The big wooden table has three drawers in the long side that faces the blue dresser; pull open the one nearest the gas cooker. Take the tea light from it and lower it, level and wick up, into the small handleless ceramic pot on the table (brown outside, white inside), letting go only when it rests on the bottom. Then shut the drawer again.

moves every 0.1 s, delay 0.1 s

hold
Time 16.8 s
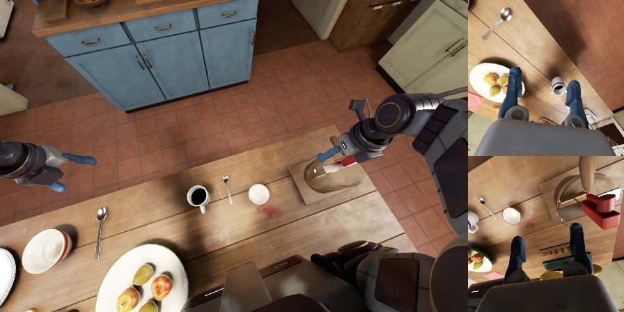C569 R567602292498600501597502522072e541527238 L399599277500600503564498577072e440535227

R500498500 L500497500
R500492500e500492500 L500492500e500492500
R500487500e500486500 L500487500e500486500
R500486500e500484501 L500486500e500485501
R500492500
hold
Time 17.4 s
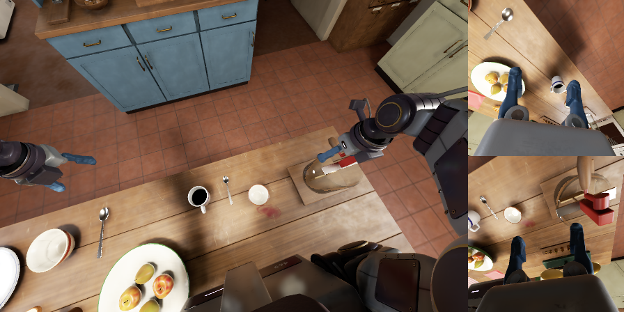C569 R567602292498600501597501522072e541526238 L399599277500600504564497577072e440534227

hold
hold
B502500497
B507500488
B514501476
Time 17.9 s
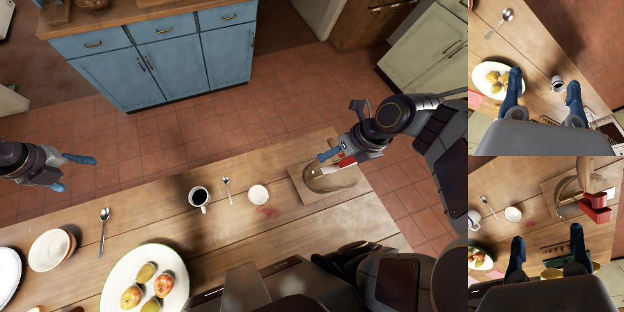C569 R567602291498600501597502522072e541527238 L399599277500600503564498577072e440535227

B521501464
B528501453
B534501443
B539501435
B543501429
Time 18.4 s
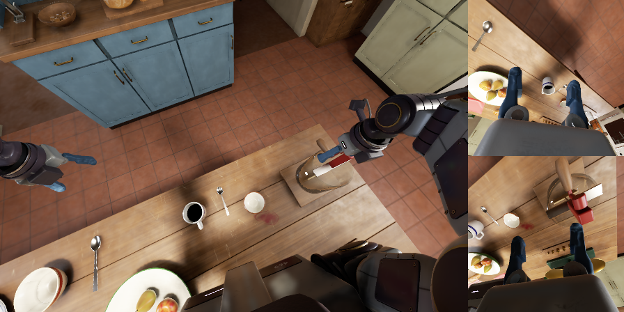C569 R567602291498600501597502522072e541527238 L399599277500600503564498577072e440535227

B545501424
B547500421
B547500419
B547500420
B545501423
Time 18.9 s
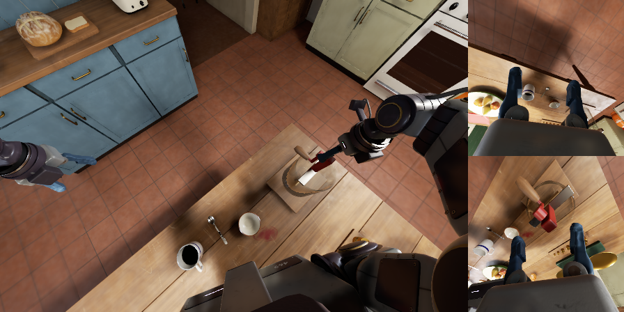C569 R567602292498600501597502522072e541527238 L399599277500600503564498577072e440535227

B542501429
B539501435
B534500443
B528501452
B521501463
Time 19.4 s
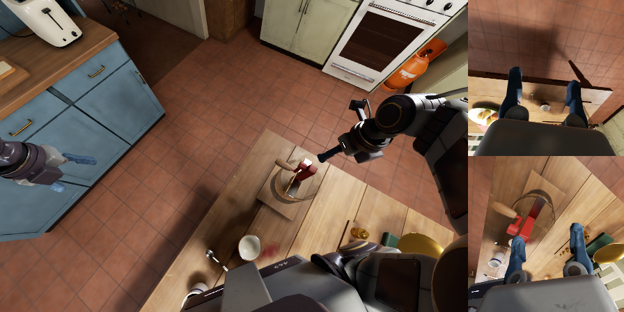C569 R567602292498600501597502522072e541527238 L399599277500600503564498577072e440535227

B515501475
B508500487
B503501493
B504505489
B509511477
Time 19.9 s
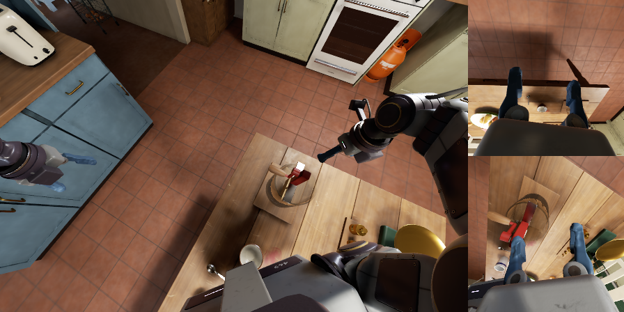C569 R567602292498600501597502522072e541527238 L399599277500600503564498577072e440535227

B515516464
B520520453
B524524444
B528527436
B531530429
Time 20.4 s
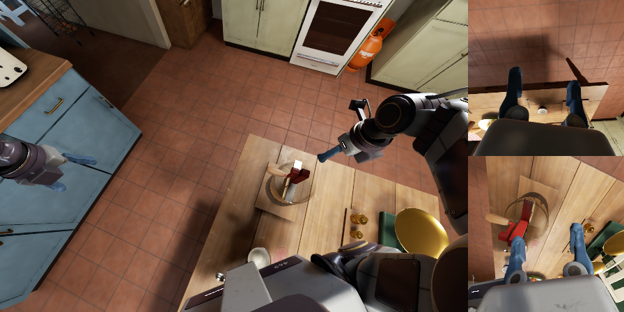C569 R567602292498600501597502522072e541527238 L399599277500600503564498577072e440535227

B533531423
B534532420
B534533420
B534533421
B533532423
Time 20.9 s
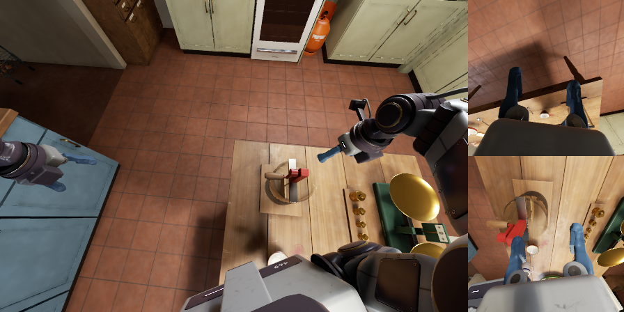C569 R567602292498600501597502522072e541527238 L399599277500600503564498577072e440535227

B531529427
B528527434
B524524442
B520521451
B516516461
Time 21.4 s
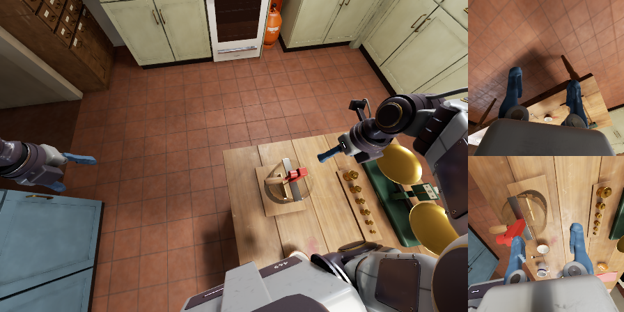C569 R567602292498600501597502522072e541527238 L399599277500600503564498577072e440535227

B511512472
B506507484
hold
hold
hold
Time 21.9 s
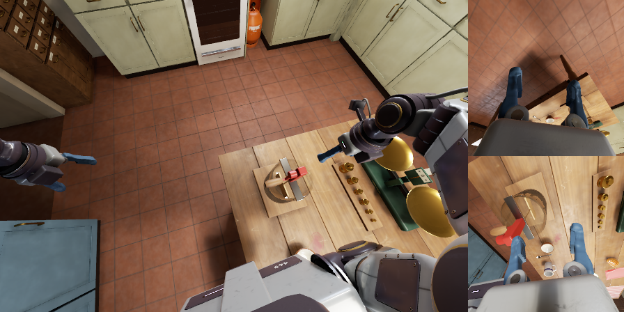C569 R567602292498600501597502522072e541527238 L399599277500600503564498577072e440535227

hold
hold
B500501498
B500505491
B500512479
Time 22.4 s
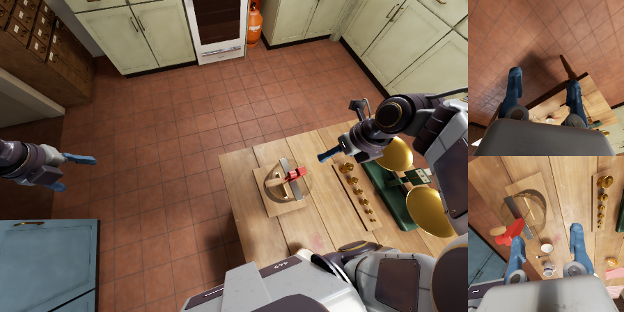C569 R567602292498600501597501522072e541527238 L399599277500600503564498577072e440535227

B500519467
B500526456
B500531446
B500536437
B501540431
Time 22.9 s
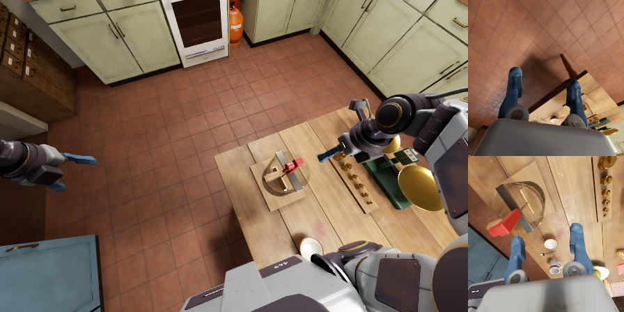C569 R567602292498600501597502522072e541527238 L399599277500600503564498577072e440535227

B502543426
B502545422
B502546419
B501546419
B501545421
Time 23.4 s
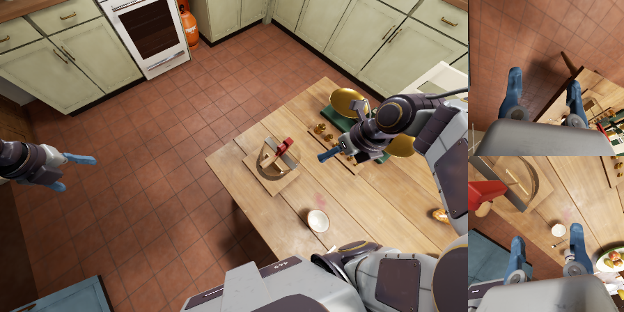C569 R567602292498600501597502522072e541527238 L399599277500600503564498577072e440535227

B501542425
B502539431
B501536438
B500531446
B500525455
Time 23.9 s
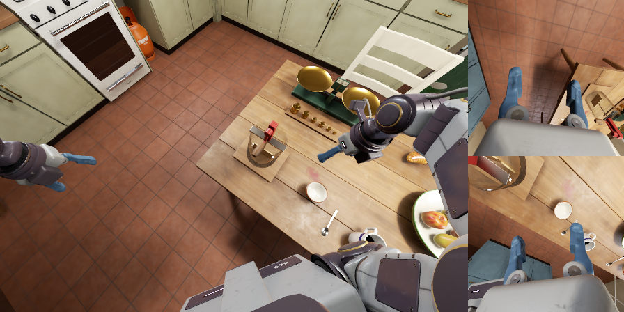C569 R567602292498600501597502522072e541527238 L399599277500600503564498577072e440535227

B500519466
B500513478
B500506489
B498503493
B494505487
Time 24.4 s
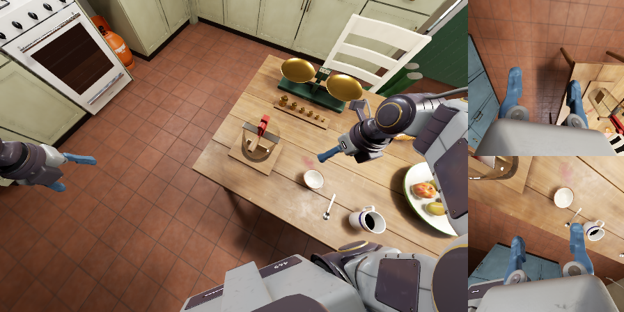C569 R567602292498600501597502522072e541527238 L399599277500600503564498577072e441535227

B489511475
B485516462
B481521451
B477525442
B474529434
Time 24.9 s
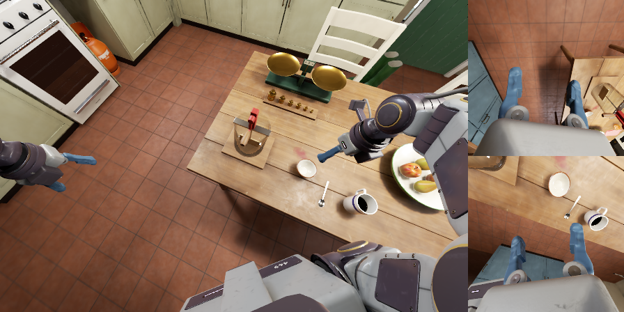C569 R567602292498600501597502522072e541527238 L399599277500600503564498577072e440535227

B472532428
B471534423
B470535420
B470535419
B470534421
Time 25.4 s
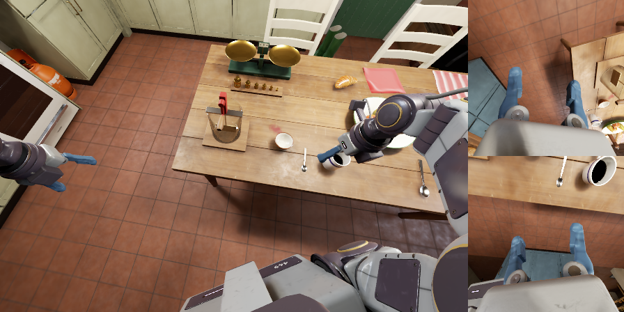C569 R567602292498600501597502522072e541527238 L399599277500600503564498577072e440535227

B471533424
B473531428
B475528434
B478524442
B481520452
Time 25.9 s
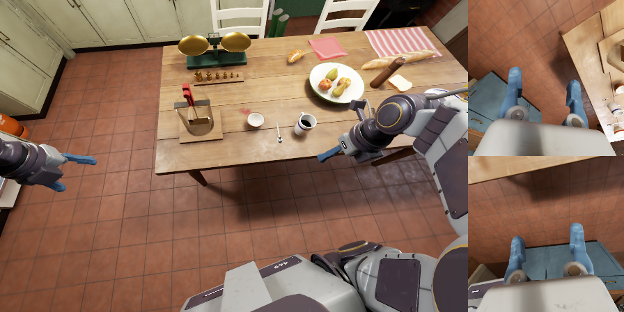C569 R567602292498600501597502522072e541527238 L399599277500600503564498577072e440535227

B485516463
B490511474
B494506486
hold
hold
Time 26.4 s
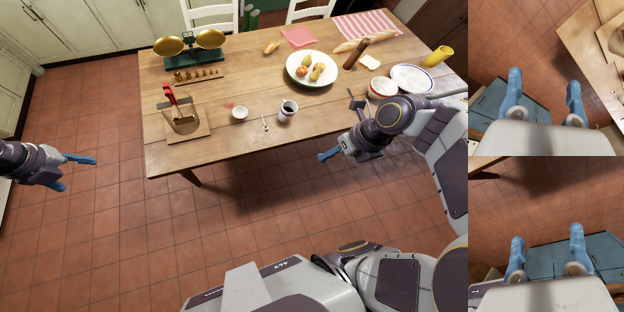C569 R567602292498600501597502522072e541527238 L399599277500600503564498577072e440535227

hold
hold
hold
hold
R500502500 L500503500
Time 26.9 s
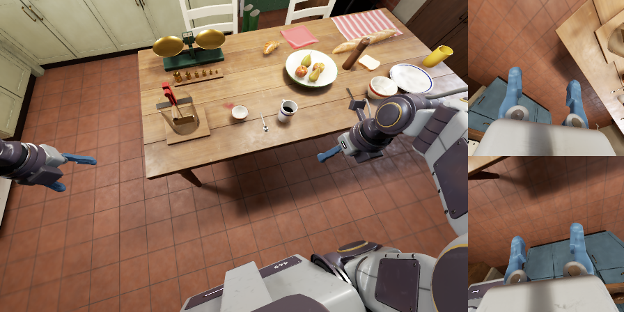C569 R567602292498600501597501522072e541527238 L399599277500600503564498577072e440535227

R500507500e500507500 L500507500e500507500
R500513500e500514500 L500513500e500513500
R500519500e500521499 L500518500e500520499
R500524500e500524500 L500523500e500524500
R500529500e500526501 L500529500e501526501
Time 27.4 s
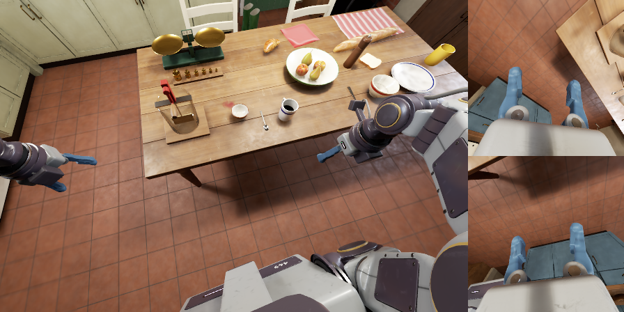C569 R567603292498600501597501522072e541527238 L399599277500600503564498577072e440535227

R500532500e499527503 L500533500e501527503
R500530500e499526502 L500530500e501527502
R500527500e500526501 L500527500e501526501
R500525500e500525499 L500525500e500525500
R500524500e500525499 L500524500e500525499
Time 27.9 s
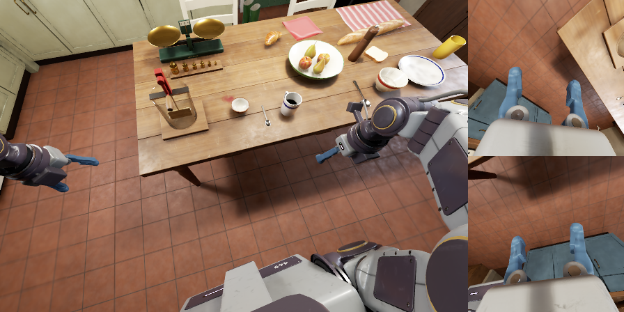C569 R567604292498600501597502522072e541528239 L399601277500600503564498577072e441537228

R500525500e500525499 L500525500e500525499
R500526500e500526500 L500526500e500525500
R500525500e500526500 L500526500e500525500
R500526500e500526500 L500526500e501526500
R500524500e500526499 L500524500e500526500
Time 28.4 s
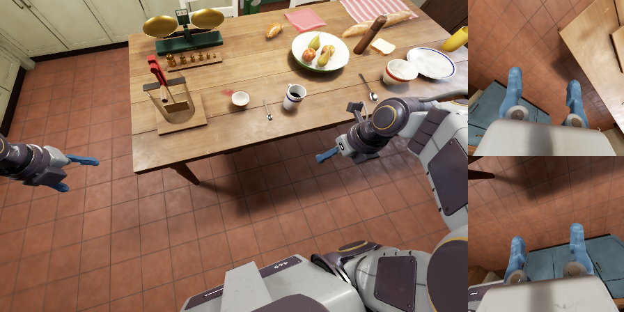C569 R567604292498600501597502522072e541527239 L399601277500600503564498577072e441536228

R500525500e500526499 L500525500e500526500
R500525500e500526500 L500526500e500526500
R500526500e500526500 L500526500e500526500
R500526500e500526500 L500526500e500526500
R500525500e500526499 L500525500e500525499
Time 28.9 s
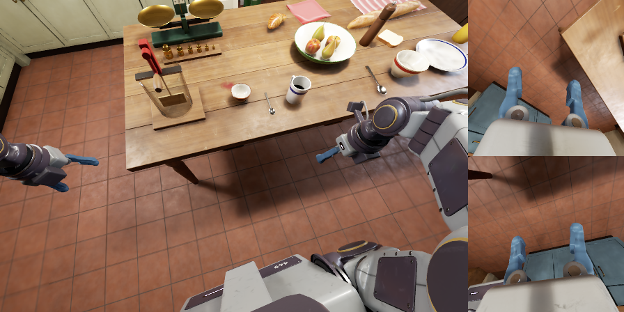C569 R567604292498600501597501522072e541527239 L399601277500600503564498577072e441536228

R500525500e500526500 L500525500e500525500
R500525500e500525500 L500525500e500525500
R500525500e500525500 L500525500e500525500
R500526500e500525500 L500525500e500525500
R500525500e500525499 L500524500e500525500
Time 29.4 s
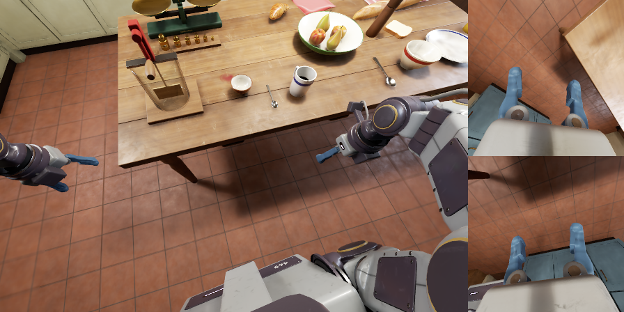C569 R567604292498600501597501522072e541527239 L399601277500600503564498577072e441536228

R500521500e501525498 L500521500e500524498
R500515500e501521496 L500516500e499521497
R500509500e501514497 L500509500e499513498
hold
L500501500
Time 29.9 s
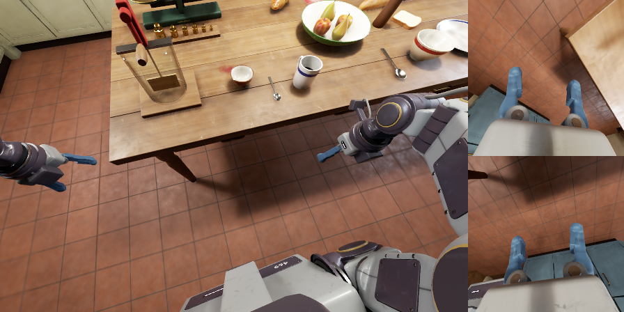C569 R567602292498600501597501522072e541527238 L399599277500600503564498577072e440535227

hold
hold
R504503508505500501474 L500501500500479499464
R507506517511501502500 L500501500500457499500
R511508526517502503500 L500500500500442498500
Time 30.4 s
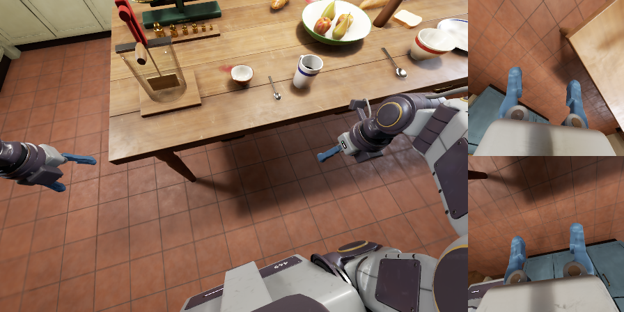C569 R567602292498600502597501522072e541527238 L399599277500600503560497580071e440535227

R513509530521502503500 L500500500500438498500
R514510533523502503500 L500500500500437498500
R515510534524502503500 L500500500500437498500
R515509534523502504500 L500500500500437498500
R515509533523502504500e517502520 L500500500500438498500
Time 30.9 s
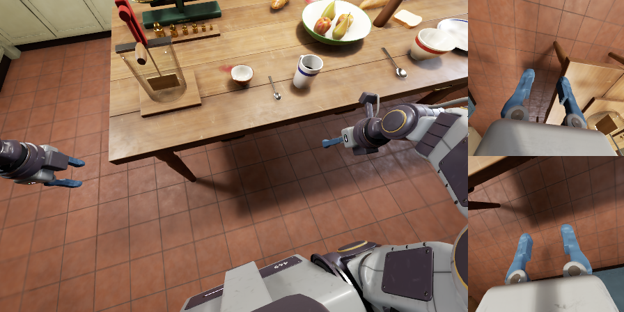C569 R573607305493595531598500520046e547526243 L399599277500600503472497596036e439533223

R514508531522502504500e512505524 L500500500500438498500
R512507528521501503500e509508526 L500501500501441498500
R510506523517501503500e509507523 L501504499506457495500
R508504517513501502500e508506518 L503508497511475492500
R505503510 L505510496516489490500
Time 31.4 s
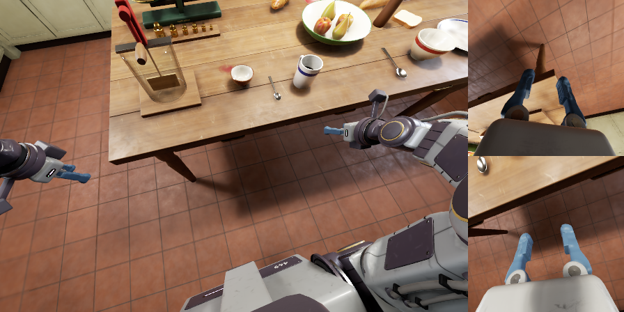C569 R578610317490582556598500518046e553528252 L399599277500600504410498543036e436532220

L505511497518493489500
L506510498519494489500
R500500500501500500500 L507510498519494489500
L507509498519493488500
L508509498519493488500
